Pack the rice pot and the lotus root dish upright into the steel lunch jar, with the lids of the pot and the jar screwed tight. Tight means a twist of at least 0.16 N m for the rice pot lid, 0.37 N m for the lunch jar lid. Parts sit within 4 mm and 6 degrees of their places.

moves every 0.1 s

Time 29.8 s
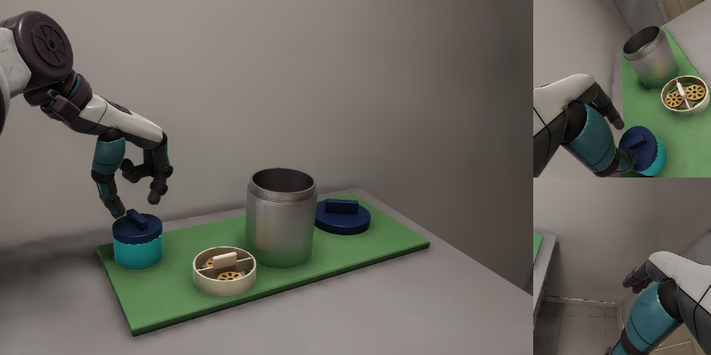C523 R649526395500600499498501600119t521486652i530630654m506630655e730547339 L459581407499600506428504430021t521471653i522413655m508446593e419540279

L500501500t500501500i500501500
Lt501492498i501507498m500500498
Lt500499500i500502500m500500501
Lt500497500i500503500m500501500
L500501500500499500500t500502501i500498501m500500501
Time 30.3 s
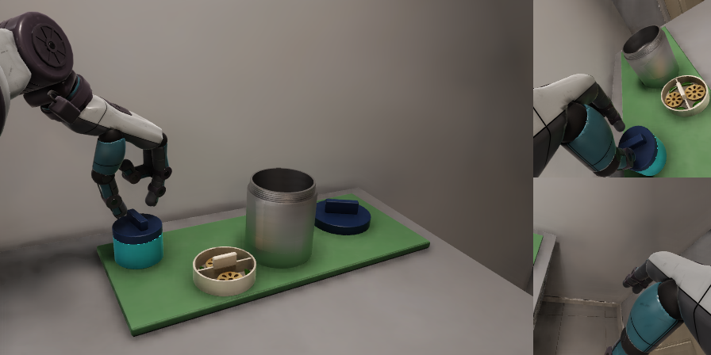C523 R649526395500600499498501600119t521486652i530630654m506630655e730547339 L459581407499600506428504430016t521468653i523417655m509446593e419540279

L501506499500494500500t500497500i500502500
L502511498500491500500t500496500i501504500
L502510498501492499500t500495500i500505500
L501506498501494499500t500496500i501504500
Lt500496500i500504500
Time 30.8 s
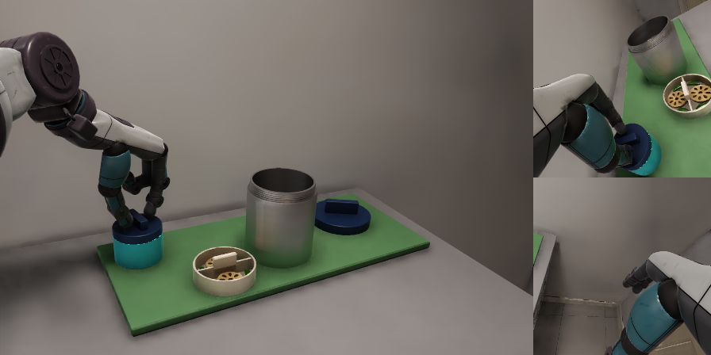C523 R649526395500600499498501600119t521486652i530630654m506630655e730547339 L460585406499600507438505422009t522463653i524421655m509446593e418541275

Lt500496500i501504500
Lt499496500i500504500
Lt499496500i500504500
Lt500501500i500504500
Li500505500
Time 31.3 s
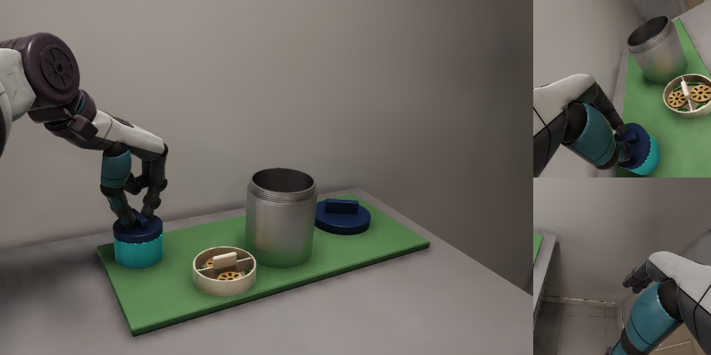C523 R649526395500600499498501600119t521486652i530630654m506630655e730547339 L460585406499600507438505422003t521459653i524427655m509446593e418541275

Lt500498500i500501500
Lt501484495i502513495m500500498
Lt503474491i504522490m500501496
Lt503475491i504523490
Lt503475491i504524490m500500496
